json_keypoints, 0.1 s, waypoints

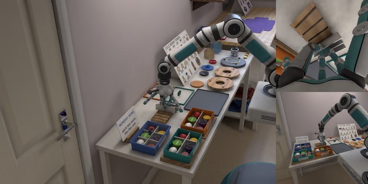R 624 187 56, 0 0 -100, -1 -100 0, 1, tips 0 -4 145, 112 -37 129, 6 10 145, -5 10 145, -113 -37 129. Base. Camera -2 1631 988, 43 -77 -47, -89 -46 -6
{"arm": {"points": [623.9, 187.0, 176.4, 624.3, 197.9, 56.4, 624.1, 176.5, 56.4], "thumb": [0.0, -3.8, 145.0], "index": [112.5, -36.7, 129.2], "middle": [5.6, 9.7, 145.4], "ring": [-5.4, 9.7, 145.4], "little": [-112.6, -36.6, 129.2]}, "base": [0.0, 0.0, 0.000]}

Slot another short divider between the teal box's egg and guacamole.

{"arm": {"points": [623.3, 187.3, 217.5, 623.7, 197.4, 97.5, 623.5, 177.4, 97.5], "thumb": [0.0, 10.4, 134.4], "index": [112.3, -36.2, 129.3], "middle": [-1.2, -1.0, 137.7], "ring": [1.5, -1.0, 137.7], "little": [-112.1, -36.9, 129.6]}, "base": [-0.4, -0.2, -0.001]}
